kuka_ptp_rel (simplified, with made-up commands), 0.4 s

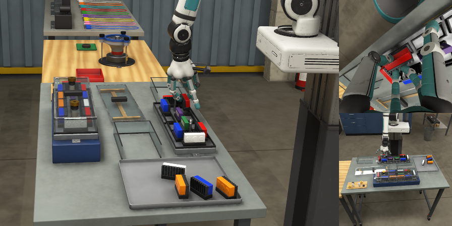R joints 13 38 127 -26 22 7, 412 -120 927, -12 -14 -98, 99 8 -14, 23, tips 0 -21 146, 95 -31 143, 11 15 146, -11 15 146, -89 -29 145. Torso joints 836. Base. Camera 696 1819 1583, -11 -93 -35, -99 10 5

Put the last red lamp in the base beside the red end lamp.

PTP_REL {A1 0.04, A2 0.69, A3 -0.35, A4 -0.39, A5 -0.32, A6 0.37}
GRIP(8.6)
SET_thumb({thumb_x 0.0, thumb_y 1.5, thumb_z -0.8})
SET_middle({middle_x 1.4, middle_y -0.5, middle_z 0.9})
SET_ring({ring_x -1.2, ring_y 0.0, ring_z 0.1})
